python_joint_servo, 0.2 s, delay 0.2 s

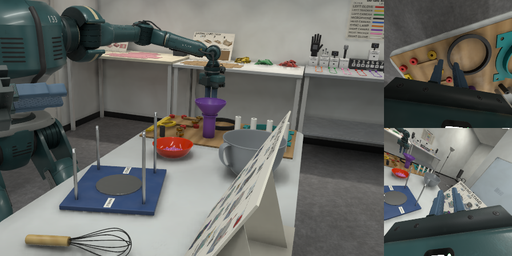R joints 70 57 -69 75 -12 61 -134, 569 -218 307, 24 97 -1, 69 -16 71, 20. L joints 88 103 -101 73 -85 77 -130, 243 700 94, 1 -1 -100, 99 -17 1, 23. Torso joints 342. Base. Camera 1096 -540 439, -58 76 -29, 79 62 4
right.servo_j([1.217, 1.001, -1.209, 1.304, -0.213, 1.059, -2.340])
right.gripper.move(0.020)
left.servo_j([1.532, 1.799, -1.763, 1.276, -1.485, 1.351, -2.274])
left.gripper.move(0.023)
torso.move(0.342)
base.move(0.000, 0.000, 0.000)

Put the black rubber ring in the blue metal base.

left.servo_j([1.485, 1.735, -1.870, 1.202, -1.406, 1.222, -2.305])
